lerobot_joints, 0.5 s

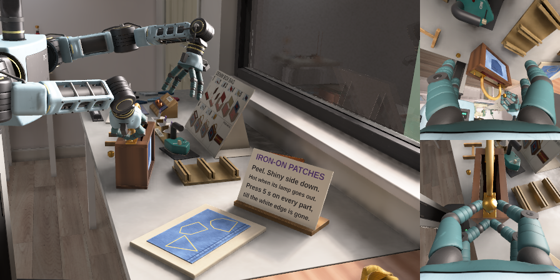R joints 104 74 -108 121 -49 53 -150, 408 -130 186, 1 75 -67, 100 0 2, 17, tips 19 -17 131, 19 16 131, -19 6 127, -19 -6 127. L joints 100 27 -89 53 -62 106 -11, 544 157 241, -29 -31 -91, 73 -68 0, 112, tips 19 66 131, 19 -66 131, -19 -66 131, -19 66 131. Torso joints 657. Base. Camera 598 -1445 603, 3 95 -32, 100 -2 3
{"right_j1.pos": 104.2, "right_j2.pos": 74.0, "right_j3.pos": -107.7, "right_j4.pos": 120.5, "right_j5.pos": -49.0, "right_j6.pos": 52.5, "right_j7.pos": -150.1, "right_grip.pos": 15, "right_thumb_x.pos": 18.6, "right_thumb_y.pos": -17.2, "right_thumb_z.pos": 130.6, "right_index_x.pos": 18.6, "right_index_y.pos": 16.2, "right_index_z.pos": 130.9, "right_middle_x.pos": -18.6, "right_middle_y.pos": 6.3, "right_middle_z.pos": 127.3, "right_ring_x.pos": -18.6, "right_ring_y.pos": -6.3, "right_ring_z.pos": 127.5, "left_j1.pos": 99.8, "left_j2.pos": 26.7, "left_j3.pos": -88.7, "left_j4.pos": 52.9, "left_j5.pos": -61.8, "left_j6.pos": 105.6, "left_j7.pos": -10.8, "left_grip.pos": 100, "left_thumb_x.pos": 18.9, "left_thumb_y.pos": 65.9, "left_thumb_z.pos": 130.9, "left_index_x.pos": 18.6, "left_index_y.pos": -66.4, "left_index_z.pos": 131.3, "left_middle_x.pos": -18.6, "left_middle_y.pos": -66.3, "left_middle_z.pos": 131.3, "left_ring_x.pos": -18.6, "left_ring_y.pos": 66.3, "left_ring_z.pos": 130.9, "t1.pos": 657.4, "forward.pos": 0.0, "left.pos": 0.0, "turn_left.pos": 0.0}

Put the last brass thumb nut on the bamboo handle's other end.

{"right_j1.pos": 103.1, "right_j2.pos": 73.7, "right_j3.pos": -108.1, "right_j4.pos": 120.3, "right_j5.pos": -49.5, "right_j6.pos": 51.5, "right_j7.pos": -150.9, "right_grip.pos": 2, "right_thumb_x.pos": 18.6, "right_thumb_y.pos": -9.2, "right_thumb_z.pos": 127.7, "right_index_x.pos": 18.6, "right_index_y.pos": 2.3, "right_index_z.pos": 125.9, "right_middle_x.pos": -18.6, "right_middle_y.pos": 4.3, "right_middle_z.pos": 126.3, "right_ring_x.pos": -18.6, "right_ring_y.pos": -4.3, "right_ring_z.pos": 126.5, "left_j1.pos": 99.7, "left_j2.pos": 26.7, "left_j3.pos": -88.7, "left_j4.pos": 52.9, "left_j5.pos": -61.8, "left_j6.pos": 105.6, "left_j7.pos": -10.8, "left_grip.pos": 100, "left_thumb_x.pos": 18.9, "left_thumb_y.pos": 65.9, "left_thumb_z.pos": 130.9, "left_index_x.pos": 18.6, "left_index_y.pos": -66.4, "left_index_z.pos": 131.2, "left_middle_x.pos": -18.6, "left_middle_y.pos": -66.2, "left_middle_z.pos": 131.3, "left_ring_x.pos": -18.6, "left_ring_y.pos": 67.0, "left_ring_z.pos": 131.5, "t1.pos": 657.5, "forward.pos": 0.0, "left.pos": 0.0, "turn_left.pos": 0.0}
